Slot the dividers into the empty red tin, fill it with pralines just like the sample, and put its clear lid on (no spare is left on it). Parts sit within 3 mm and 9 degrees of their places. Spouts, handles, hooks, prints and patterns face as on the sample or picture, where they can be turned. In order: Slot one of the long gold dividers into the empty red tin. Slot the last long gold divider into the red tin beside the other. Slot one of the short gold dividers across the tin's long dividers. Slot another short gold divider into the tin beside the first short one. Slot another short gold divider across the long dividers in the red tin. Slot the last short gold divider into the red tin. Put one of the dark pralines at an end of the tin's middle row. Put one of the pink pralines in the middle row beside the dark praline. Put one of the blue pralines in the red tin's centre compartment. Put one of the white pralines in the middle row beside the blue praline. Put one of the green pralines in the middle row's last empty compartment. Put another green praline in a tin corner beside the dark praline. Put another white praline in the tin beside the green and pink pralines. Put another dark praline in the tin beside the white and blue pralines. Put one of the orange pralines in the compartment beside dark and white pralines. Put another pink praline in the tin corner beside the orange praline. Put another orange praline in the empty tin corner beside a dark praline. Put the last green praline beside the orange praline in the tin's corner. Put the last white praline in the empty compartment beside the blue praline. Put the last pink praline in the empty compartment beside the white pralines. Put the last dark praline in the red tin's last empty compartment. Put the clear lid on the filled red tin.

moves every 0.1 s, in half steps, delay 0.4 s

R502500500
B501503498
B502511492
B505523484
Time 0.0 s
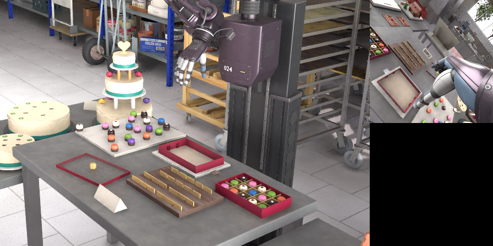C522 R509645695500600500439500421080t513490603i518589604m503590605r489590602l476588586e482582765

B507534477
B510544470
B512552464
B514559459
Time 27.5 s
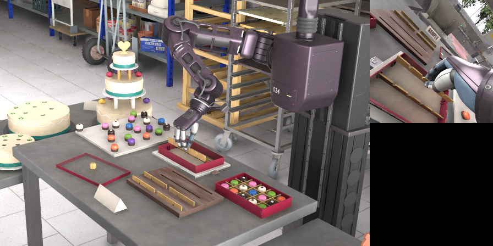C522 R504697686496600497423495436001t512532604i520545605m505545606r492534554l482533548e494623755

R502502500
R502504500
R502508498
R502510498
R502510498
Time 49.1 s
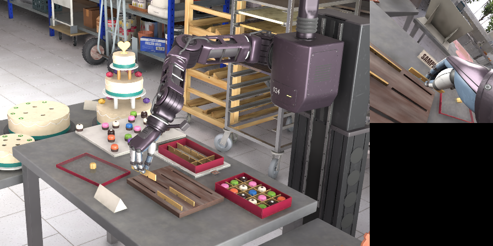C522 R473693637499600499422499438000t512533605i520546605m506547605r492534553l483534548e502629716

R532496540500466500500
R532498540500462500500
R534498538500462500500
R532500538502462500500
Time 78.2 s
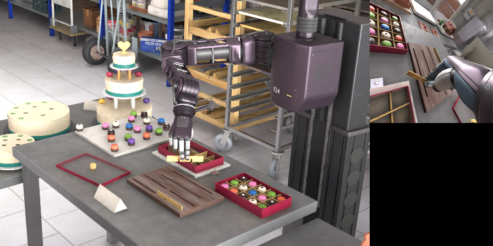C522 R503692661501600497491497400000t513531605i519543606m506546605r492534554l482533548e493640753

R507500564498460500500
R505502564500460500500
R505502562500462500500
R505506556500468500500
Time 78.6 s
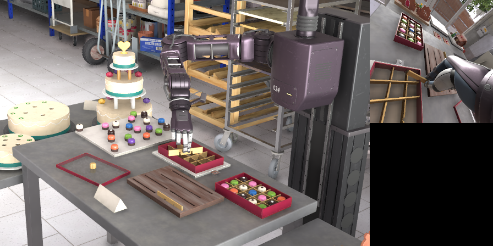C522 R504692675503600497518497402000t513531605i519543606m506546605r492534554l482533548e495639765

R504514542500480500500
R503518526
R505516512
hold
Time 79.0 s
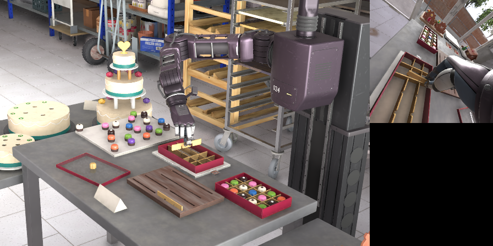C522 R505693687503600497543496410000t513531605i519543606m506546605r492534554l482533548e497641774

hold
hold
R500500500
R498504500502498498500
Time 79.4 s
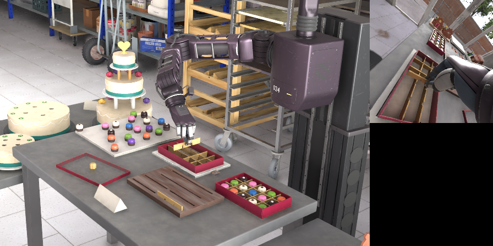C522 R505696692504600497548496412000t513531605i519543606m506546605r492534554l482533548e498642777

R500508500
R502510498
R502512500
R502512500
R502508500
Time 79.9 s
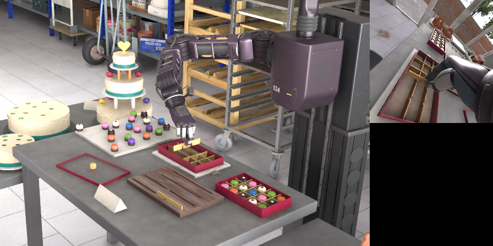C522 R505696692504600498549496413000t513531605i519543606m506546605r492534554l482533548e498643777

hold
hold
hold
hold
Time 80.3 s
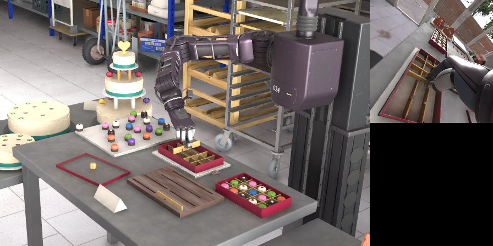C522 R505699693505600498549496413000t513531605i519543606m506546605r492534554l482533548e498644776

hold
R502498498t500504499i501502500m500498499
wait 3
R502500498
R502504498
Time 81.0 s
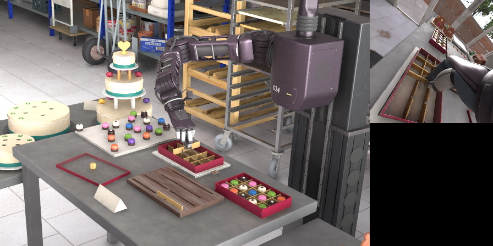C522 R505699692505600498549496413000t512531605i520543606m506545605r492534554l482533548e498644776

R502508498
R502510498
R502510498
R502510498
R502512500
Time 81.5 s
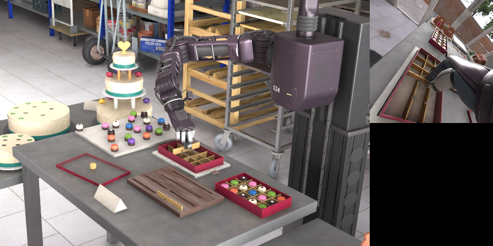C522 R505699692505600498549496413000t512531605i520543606m506545605r492534554l482533548e498644776

R502512500
R500512500
R502512498
R502508498
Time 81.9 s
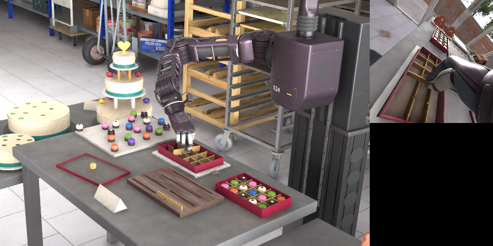C522 R505702692505600498549496413000t512531605i520543606m506545605r492534554l482533548e498645776

hold
hold
Rt501503499m499500500
Rt500501500i500501500m499500500
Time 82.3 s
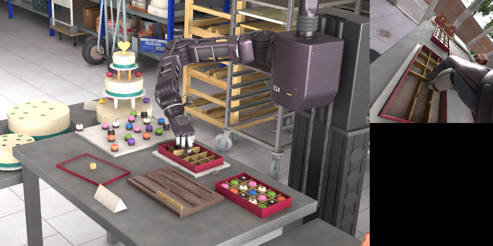C522 R505704692505600498549496413000t512531605i520543606m506545605r492534554l482533548e498646776

Rt500499500m500501500
Rt500497500i500504501m501503500
Rt500496500i501506501m501505500
Ri501506501m500502500
Rt500498500i500507501m500501500
Rt500501499i500508500r500500501l500500501
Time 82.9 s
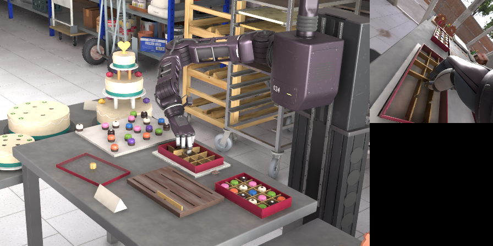C522 R505704692505600498549496413001t512530605i519542605m505546605r492534554l482533548e498647776

Ri500507500
Rt501502500i501505500m500501501r500500502
R502498500500498500500i501501499l500500501
R502494500498490506500
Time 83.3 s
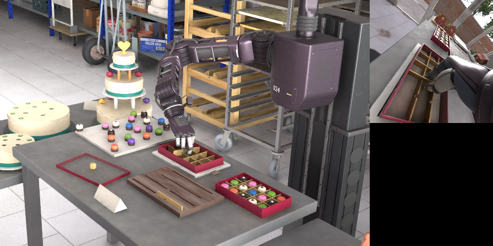C522 R505704692505600498549496413007t512527605i519545606m506549605r492534554l482533548e498647776

R502490500497482512500
R504488500497478516500
R504488502497480514500e496484498
R502492502499486510500e496486498
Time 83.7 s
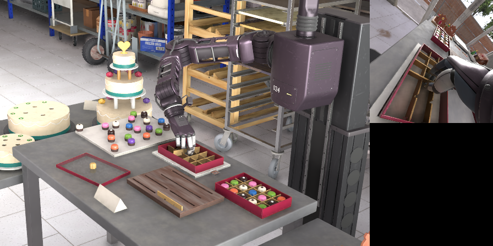C522 R505704692505600498550496413009t513529605i520551606m506550605r492534555l482533550e498646775

Re498494498
hold
hold
hold
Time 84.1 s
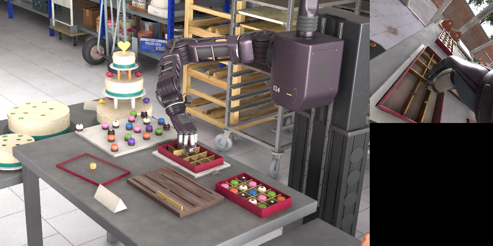C522 R505702692495600496561500421008t513529605i520550605m506550606r492534556l482533550e497644775

R504502500496500502500
R504502500494500504500t500506500i500495500m500494500
R504502500496500504500
Rt500507500i500494500m500494500
Rt500503499i499497500m499498499
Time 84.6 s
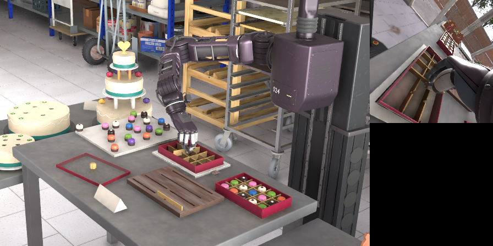C522 R505702693494600495562500422008t513529605i520550605m506550606r492534556l482533550e497644775

Rt500506498i499498499m499498498r500500499l500500499
Rr500500498l500500498
Rt501509498i499496499m500495499
R500498498506500494500t501508498m500495499r500500497l500500498
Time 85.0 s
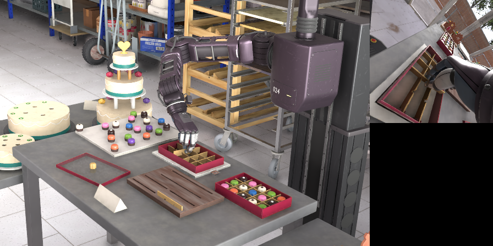C522 R505702693492599493562500422000t513533606i521546606m506545606r492534556l482533550e498644776

R500496498509500490500
R498494496511500485500
R498494496511500485500
Rr499501499l500501499
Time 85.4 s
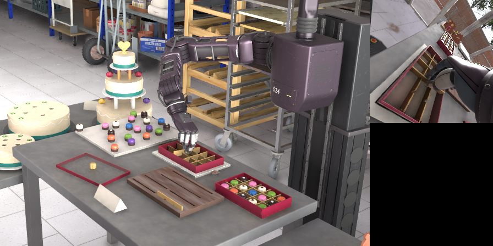C522 R505702693492600494562500422000t512534605i520546606m505545606r492534554l482533548e498644776

R502498498504500496500
R502498500
hold
hold
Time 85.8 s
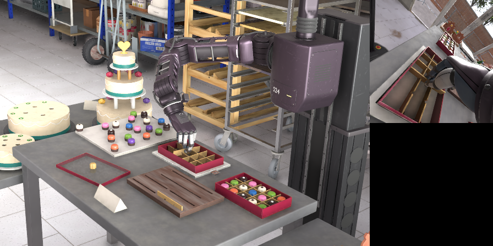C522 R504701692502600501562500422000t513533605i520545606m505545606r492534552l482533547e497645772

R502500500498496498500t500509497i499495498
R502500500496494496500r500500499l501500499
R502502500496494498500
R502504500
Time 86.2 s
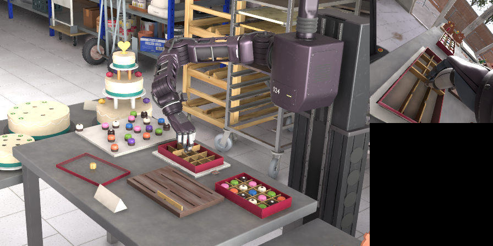C522 R504701692503600502562500422000t513533605i520545606m505545606r491535551l482534546e496645772

R502504498i500496498m500495497
R502504498
R502504500
R502504500
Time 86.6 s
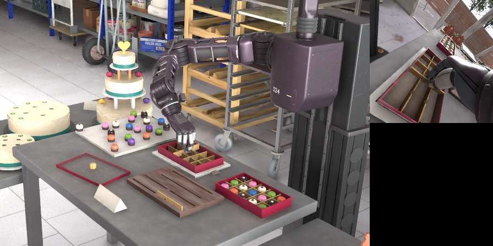C522 R504701692504600500565497424000t512533605i520545606m505545606r491534550l482534545e497646772

R502504500
hold
hold
hold
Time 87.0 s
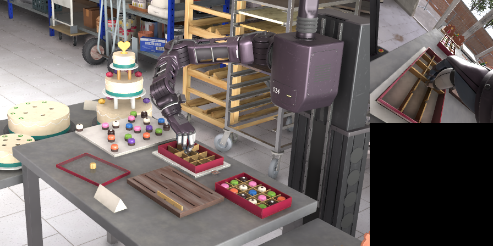C522 R504702692504600500565497424000t512533605i521545605m506545606r491534550l482534545e497646772

R502502498500502500500
R502506498
R502508500500504500500
R502508500500504502500
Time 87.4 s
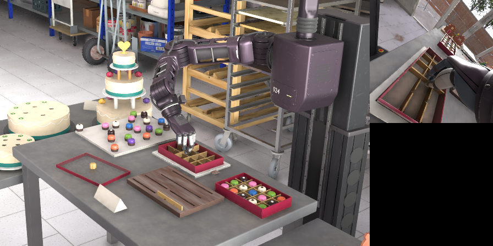C522 R504703692504600500565497424000t512533605i521545605m506545606r491534550l482534545e497646772

hold
hold
hold
hold
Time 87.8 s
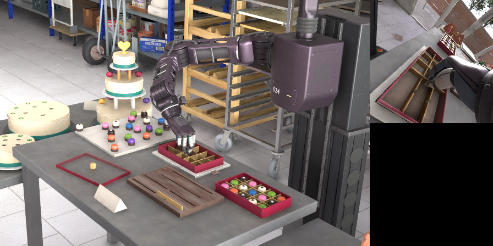C522 R504704692504600500563497423000t512533605i521545605m506545606r491534550l482534545e497647772

Rt501505499i499498500m499497499
Rt500499500i500499500m500499500
Rt500498500i500502500m500502500
Rt500496500i500504500m500504500
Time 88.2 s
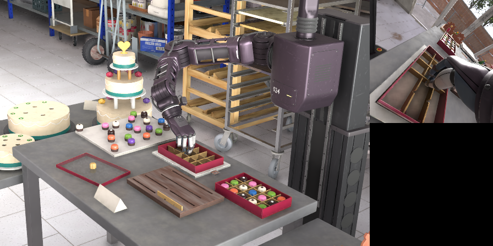C522 R504704692504600500563497422000t513533605i521545606m506545606r491534550l482534545e497647772

Rt500494499i501507499m500507499r500500501l500500501
Rt500496499i500506499m500505499r500500502l500499502
Ri499502500m499502500r500500503
Rt500500499m499500500l500499503
Rt500501500
R504498500r500500502
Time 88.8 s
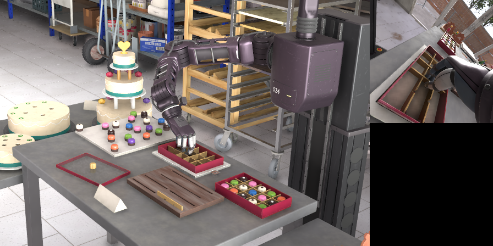C522 R504704692504600500563497422008t513529605i521549605m506550605r491534551l482534546e497647772

R504486500t500498500i500502500m500502500l500500501
R502464500
R502452496r500500501
R500452494
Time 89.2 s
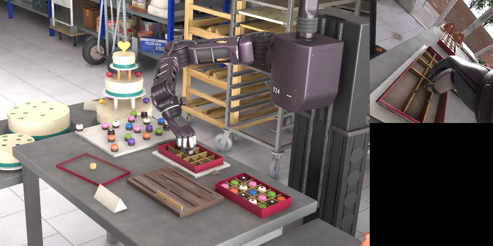C522 R504704692504600500563497422010t512528604i520550606m505551605r491534553l482533549e497647772

R499462482500504500500
R496474462500514500500
R495486444500526500500e490484464
R493494436500534500500
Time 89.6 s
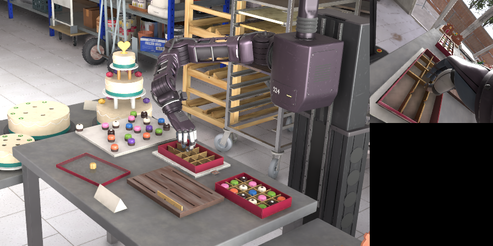C522 R504697692504600500563497422014t512526604i520552606m505552605r492534555l482533550e497644773

R493496434500538502500
R493498434500540502500
R493498434500540502500
R493500434500540500500
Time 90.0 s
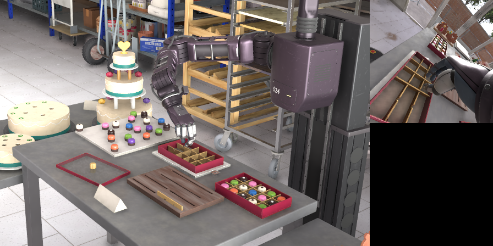C522 R503693684504600499553497415014t512526604i520552606m505553605r492534555l482533550e495641767

R493498434500540502500
R493500434500540502500
R493498434500542502500
R493498434500542500500
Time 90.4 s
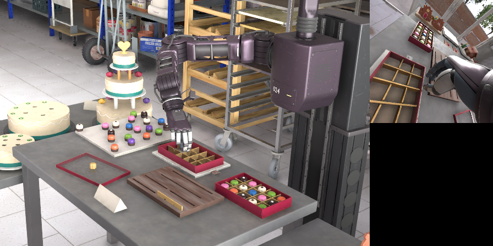C522 R501693670503600499525498403014t512526604i520552606m505553605r492534555l482533550e493639757

R493498432500542500500
R493500434500540502500e509494435
R493500432500540502500e513494431
R493498434500540502500
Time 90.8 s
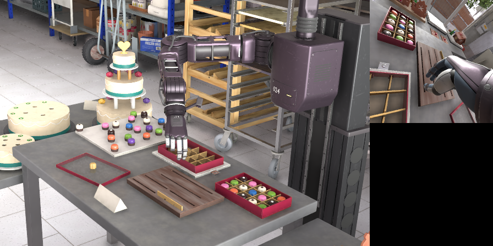C522 R499693658502600499501499400014t512526604i520552606m505553605r492534555l482533550e493637746

R493498434500540502500
R493498434500540502500
R495500432500542500500
R495498434500540500500
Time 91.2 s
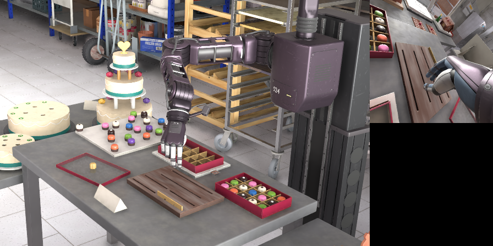C522 R497693645502600499473499404014t512526604i520552606m505553605r492534555l482533550e496636732

R493498434500540502500
R493500434500540502500
R493502434500538502500
R493506440502532502500e566522419
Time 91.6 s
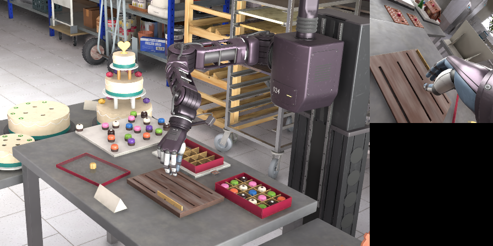C522 R495693632501600499448500415014t512526604i520552606m505553605r492534555l482533550e501638717

R496512452500524502500e559526437
R498522470500512502500e544530460
R499520486e523526483
R500510496
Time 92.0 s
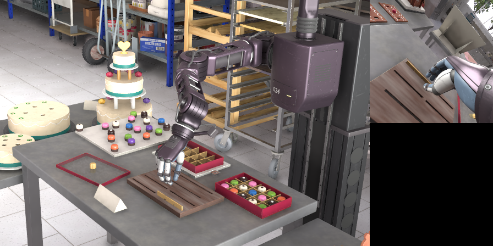C522 R493693618501600500427500432014t512526604i520552606m505553605r492534555l482533550e513640701

hold
hold
R504508500
R504518502
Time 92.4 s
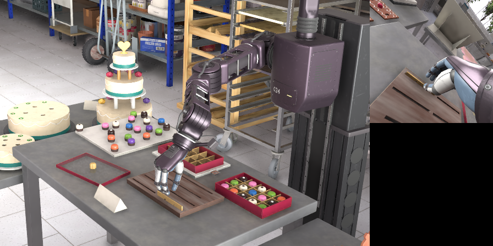C522 R492697613500600500422500438014t512526604i520552606m505553605r492534555l482533550e519645695

R504526502
R502526502
R502520500
R502512500
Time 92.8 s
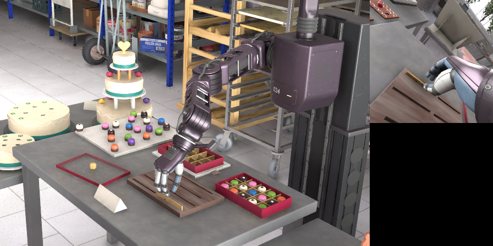C522 R492698613500600500422500438014t512526604i520552606m505553605r492534555l482533550e519646695

R502508502
hold
hold
R502498500t500504500i500494500m500495500
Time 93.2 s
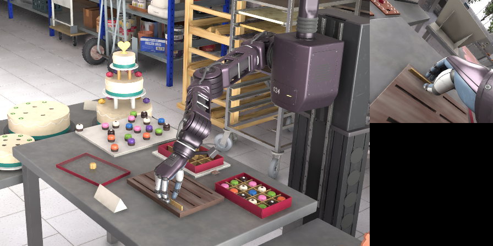C522 R492702613500600500422500438014t512526604i520552606m505553605r492534555l482533550e520648695

hold
Ri500494500m500495500
Rt500504501i500493500m500495500
Rt500504501m500495500
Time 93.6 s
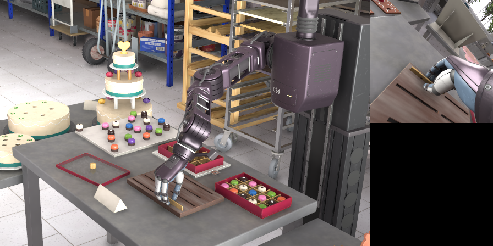C522 R492703613500600500422500438014t512526604i520552606m505553605r492534555l482533550e520649695

Rt500504500m500495500
Rt500504499i499497499m500498499
R502496500i499497499l501500500
R502488500r500500499l501500499
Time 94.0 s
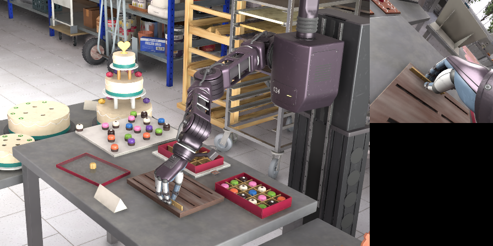C522 R492703613500600500422500438003t513530605i521545606m505546606r492534555l482533550e520649695

R502478502
R502472502r500500498
R502466502
R502462500
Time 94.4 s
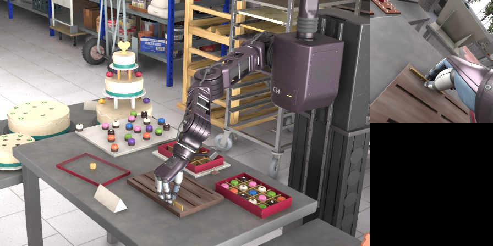C522 R492703613500600500422500438000t512531605i520544606m505544605r492534555l482533550e520648695

R502466500
R502472500
R502484500
hold
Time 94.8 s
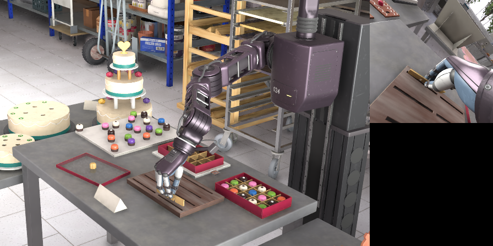C522 R492697613500600500422500438000t512531605i520543606m505545605r492534554l482533549e518645696

hold
hold
hold
hold
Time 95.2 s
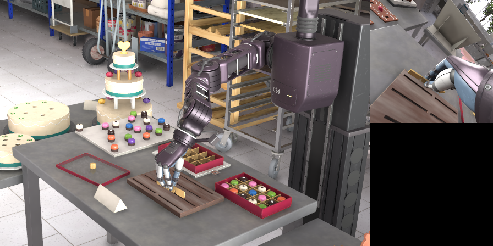C522 R492693613500600500422500438000t512531605i520543606m505545605r492534553l482533549e518643696

hold
hold
R500500502
hold
R502498502
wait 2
R503498526500492500500t501504498
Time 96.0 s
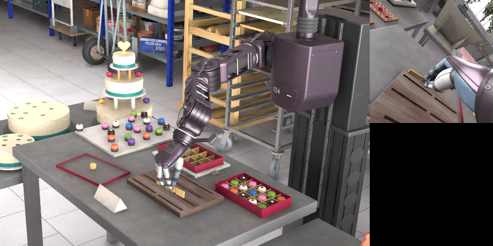C522 R492693613500600500422500438000t512531605i520543606m505545605r492534553l482533549e518643696

R505496552500482500500
R506496572500472500500e428494586
R506496578500464498500
R508498580500458498500
R510498580500458498500
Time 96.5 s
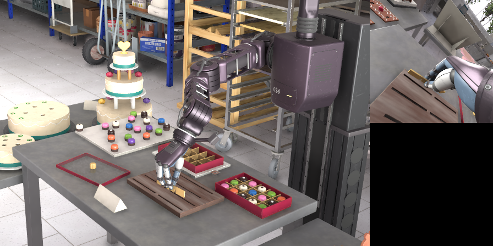C522 R493693616500600500424500435000t512531605i520543606m505545605r492534553l482533549e512643702

R510500580500458500500
R510500582502458500500
R508500582502456498500
R508498580500458498500e480492585
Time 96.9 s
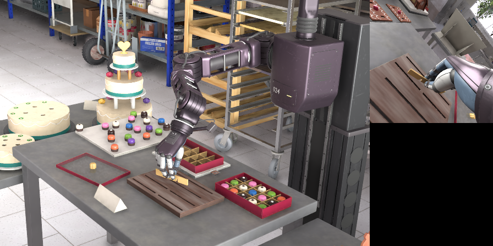C522 R493692631500600499442499418000t512531604i520543606m505545605r492534553l482533549e500643721

R508498580500458498500e484488587
R510498580500458500500
R510500578500458498500
R510498578500458498500
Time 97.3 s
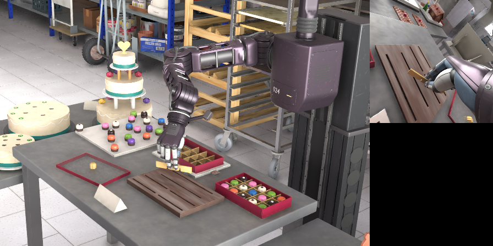C522 R495692647501600500468500405000t512531604i520543606m505545605r492534553l482533549e495643738

R508500578502458498500
R508500580502458500500
R508500578500458500500
R510500580500456500500
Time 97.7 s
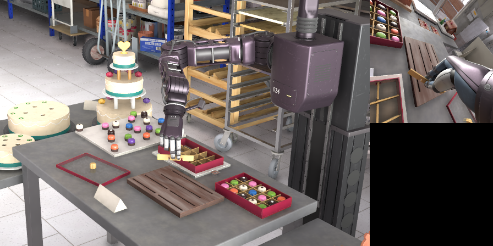C522 R496692663501600499495499400000t512531604i520543606m505545605r492534553l482533549e494642755

R508498578500458498500
R508500578502458498500
R508502572502462498500
R507506564502466500500
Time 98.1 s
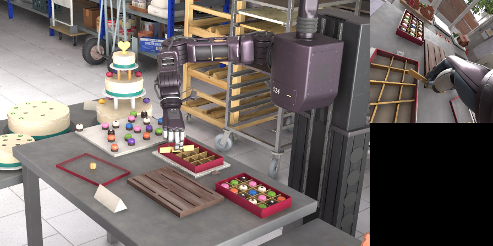C522 R497692679501600499524499403000t512531604i520543606m505545605r492534553l482533549e495643768

R506514548500478500500
R504520532
R503514514
R502506504
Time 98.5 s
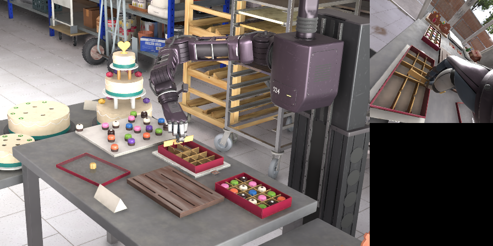C522 R499692694502600500550499413000t512531604i520543606m505545605r492534553l482533549e498644778

hold
hold
hold
hold
